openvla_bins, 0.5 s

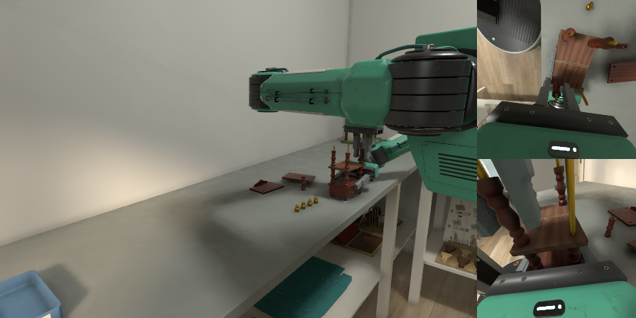R 363 80 1032, -71 42 -56, -66 -15 73, 72. L 412 -15 1022, 3 97 23, -67 -16 73, 26. Base. Camera 371, -3 -97 -23

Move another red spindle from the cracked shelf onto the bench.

128 128 128 128 128 128 143 128 113 124 128 128 128 0 128 128 128
